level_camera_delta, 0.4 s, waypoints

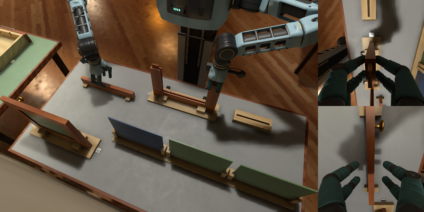R -336 811 659, 0 100 0, 38 0 93, 48, tips 19 -32 131, 19 32 131, -19 32 131, -19 -32 131. L 190 699 510, 1 100 2, -40 2 -92, 12, tips 18 13 130, 19 -15 131, -19 -14 130, -19 14 130. Base. Camera 910, -5 85 52, 100 6 0

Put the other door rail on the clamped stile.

R500500500500500500501t500500500i500499501m500499501r500501501 L500487500500500500513t500508500i500493500m500493500r500508500 B500500500
